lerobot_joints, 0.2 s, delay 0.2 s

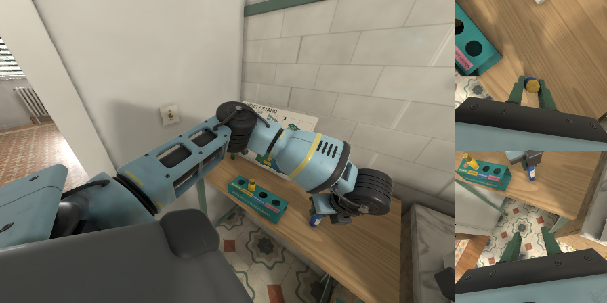R joints 88 20 -61 137 51 -101 51, 388 7 130, 41 42 -81, 70 -71 -1, 42. L joints 129 21 -112 91 -102 85 -58, 585 157 62, 27 33 -91, 78 -63 0, 27. Torso joints 396. Base. Head 55 32. Camera 170 73 482, 49 69 -53, 82 -58 0
{"right_j1.pos": 88.2, "right_j2.pos": 20.0, "right_j3.pos": -61.0, "right_j4.pos": 136.7, "right_j5.pos": 50.5, "right_j6.pos": -100.9, "right_j7.pos": 51.0, "right_grip.pos": 38, "left_j1.pos": 128.7, "left_j2.pos": 21.1, "left_j3.pos": -111.6, "left_j4.pos": 90.7, "left_j5.pos": -101.8, "left_j6.pos": 85.0, "left_j7.pos": -58.3, "left_grip.pos": 25, "t1.pos": 395.5, "forward.pos": 0.0, "left.pos": 0.0, "turn_left.pos": 0.0, "pan.pos": 54.6, "tilt.pos": 31.7}

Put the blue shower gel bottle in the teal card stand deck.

{"right_j1.pos": 88.2, "right_j2.pos": 20.0, "right_j3.pos": -61.0, "right_j4.pos": 136.8, "right_j5.pos": 50.5, "right_j6.pos": -100.9, "right_j7.pos": 51.0, "right_grip.pos": 38, "left_j1.pos": 132.7, "left_j2.pos": 22.1, "left_j3.pos": -110.9, "left_j4.pos": 91.8, "left_j5.pos": -98.4, "left_j6.pos": 87.1, "left_j7.pos": -59.4, "left_grip.pos": 19, "t1.pos": 395.5, "forward.pos": 0.0, "left.pos": 0.1, "turn_left.pos": 0.0, "pan.pos": 54.5, "tilt.pos": 31.7}
